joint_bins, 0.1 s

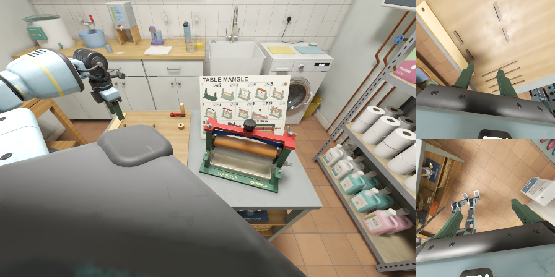R joints 14 116 21 131 121 -85 45, 307 -344 328, -1 0 -100, 0 -100 0, 110. L joints 106 110 -90 93 -91 89 -12, 233 699 180, -2 2 -100, 9 -100 -2, 52. Torso joints 473. Base. Head 45 46. Camera 126 57 574, 50 49 -72, 70 -71 0

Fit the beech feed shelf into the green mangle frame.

127 128 128 128 127 129 128 255 129 127 122 113 128 124 138 122 129 128 128 128 128 128
